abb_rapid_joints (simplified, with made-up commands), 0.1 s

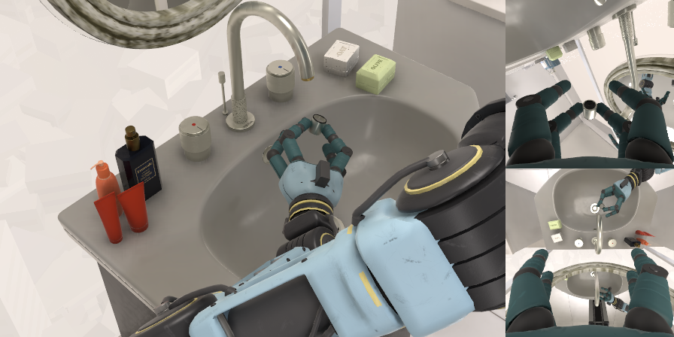R joints 132 2 -126 42 -39 103 121, 546 -86 445, 0 0 -100, 0 100 0, 112, tips 19 -66 131, 19 66 131, -19 66 131, -19 -66 131. L joints 46 41 -101 103 -90 -41 27, 450 -22 97, 66 -75 5, 69 62 38, 52, tips 19 34 131, 19 -34 131, -19 -16 129, -19 16 129. Torso joints 779. Camera -56 569 792, 53 -49 -70, -71 -70 -5
T_ROB_R: MoveAbsJ [132.1,2.1,-126.4,41.8,-38.9,102.7,121.4], v10, fine, tool0;
T_ROB_R: g_MoveTo 111.7;
T_ROB_R: Set_thumb [18.6,-65.8,131.2];
T_ROB_R: Set_index [18.6,65.7,131.2];
T_ROB_R: Set_middle [-18.6,65.7,131.2];
T_ROB_R: Set_ring [-18.6,-65.7,131.2];
T_ROB_L: MoveAbsJ [45.6,40.8,-101.4,102.6,-89.9,-40.7,27.4], v10, fine, tool0;
T_ROB_L: g_MoveTo 51.8;
T_ROB_L: Set_thumb [18.6,34.0,131.2];
T_ROB_L: Set_index [18.6,-34.0,131.2];
T_ROB_L: Set_middle [-18.6,-16.0,129.2];
T_ROB_L: Set_ring [-18.6,16.4,129.3];
Set_torso [778.8];

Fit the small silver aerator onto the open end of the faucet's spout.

T_ROB_R: MoveAbsJ [132.2,2.3,-126.4,42.1,-38.9,102.5,121.5], v20, fine, tool0;
T_ROB_L: MoveAbsJ [50.5,35.8,-105.5,94.8,-99.5,-40.7,64.8], v400, fine, tool0;
T_ROB_L: g_MoveTo 52.2;
T_ROB_L: Set_thumb [18.6,34.2,131.2];
T_ROB_L: Set_index [18.6,-34.3,131.2];
T_ROB_L: Set_middle [-18.6,-3.8,124.6];
T_ROB_L: Set_ring [-18.6,3.9,124.6];
Set_torso [779.7];
